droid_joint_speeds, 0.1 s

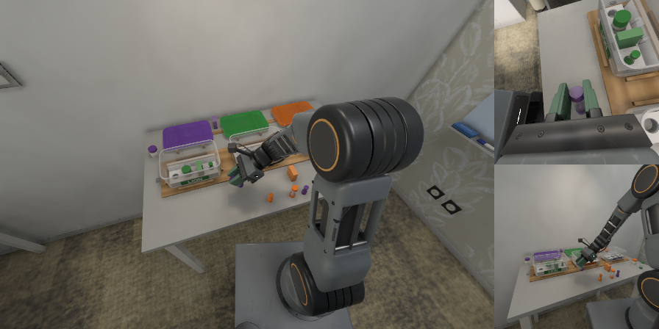R joints -10 16 128 60 60 44, 373 198 105, -17 73 -66, 97 23 0, 23. Torso joints 479. Base. Head -2 52. Camera 15 164 642, 61 -2 -79, -3 -100 0

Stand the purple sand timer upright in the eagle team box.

[0.25, 0.15, -0.04, 0.28, 0.72, -0.32, 0.80, 0.000, 0.000, 0.000, 0.00, 0.00, 0.00]
